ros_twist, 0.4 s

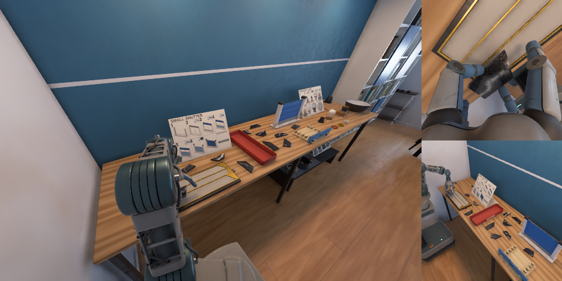R 445 17 840, -12 0 -99, -99 5 12, 50, tips 0 -35 157, 98 0 156, 0 34 157, -97 0 156. Base. Head -34 34. Camera 13 113 1430, 68 -47 -57, -57 -82 0

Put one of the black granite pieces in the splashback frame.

twist: {linear: {x: -0.005, y: 0.001, z: -0.036}, angular: {x: 0.01, y: 0.03, z: -0.07}}
gripper: {position: 0.035}
thumb: {thumb_x: 0.000, thumb_y: 0.000, thumb_z: 0.000}
index: {index_x: 0.000, index_y: 0.000, index_z: 0.000}
middle: {middle_x: 0.000, middle_y: 0.000, middle_z: 0.000}
ring: {ring_x: 0.000, ring_y: 0.000, ring_z: 0.000}
cmd_vel: {linear: {x: 0.000, y: 0.000}, angular: {z: 0.000}}
head: {pan: 0.00, tilt: 0.00}
